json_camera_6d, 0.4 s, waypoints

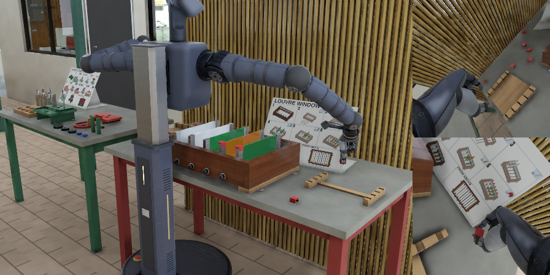R 572 92 1807, 2 96 28, 22 -28 93, 8, tips 15 30 124, 16 61 125, 7 45 63, -10 42 57, -21 40 52. L -231 -324 2355, 1 96 28, -86 15 -48, 20, tips 15 -22 124, 15 -72 125, 6 -43 74, -10 -40 66, -21 -39 59. Base. Camera 683, -1 -96 -28
{"right": {"position": [0.572, 0.092, 1.807], "rotation": [-0.976, -0.042, 0.216, 0.219, -0.281, 0.935], "gripper": 0.008, "thumb": [0.015, 0.030, 0.124], "index": [0.016, 0.061, 0.125], "middle": [0.007, 0.045, 0.063], "ring": [-0.010, 0.042, 0.057], "little": [-0.021, 0.040, 0.052]}, "left": {"position": [-0.231, -0.324, 2.355], "rotation": [0.505, 0.239, -0.830, -0.863, 0.151, -0.481], "gripper": 0.020, "thumb": [0.015, -0.022, 0.124], "index": [0.015, -0.072, 0.125], "middle": [0.006, -0.043, 0.074], "ring": [-0.010, -0.040, 0.066], "little": [-0.021, -0.039, 0.059]}, "base": [0.000, 0.000, 0.000]}

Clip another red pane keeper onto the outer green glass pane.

{"right": {"position": [0.493, 0.043, 1.830], "rotation": [-0.996, 0.035, -0.088, -0.094, -0.281, 0.955], "gripper": 0.000, "thumb": [0.020, 0.064, 0.109], "index": [0.022, 0.029, 0.108], "middle": [0.007, 0.045, 0.063], "ring": [-0.011, 0.043, 0.056], "little": [-0.021, 0.041, 0.051]}, "left": {"position": [-0.231, -0.324, 2.355], "rotation": [0.505, 0.239, -0.830, -0.863, 0.151, -0.481], "gripper": 0.021, "thumb": [0.015, -0.022, 0.124], "index": [0.015, -0.071, 0.125], "middle": [0.006, -0.043, 0.075], "ring": [-0.010, -0.040, 0.066], "little": [-0.021, -0.039, 0.059]}, "base": [0.000, 0.000, 0.000]}
